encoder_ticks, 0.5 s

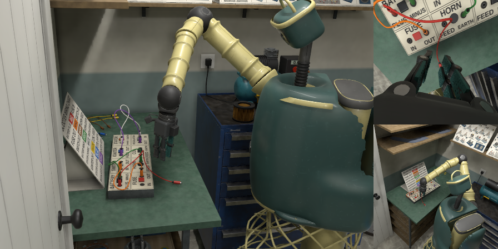R joints 130 15 63 122 -68 -62 115, 530 93 143, 11 -3 -99, -37 -93 -1, 26. Torso joints 594. Base. Camera 211 1372 813, 16 -91 -38, -98 -19 4
3524,2218,2767,3436,1273,1338,3354,26,594,0,0,2048

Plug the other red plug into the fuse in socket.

3432,2259,2765,3474,1225,1356,3089,26,595,0,0,2048
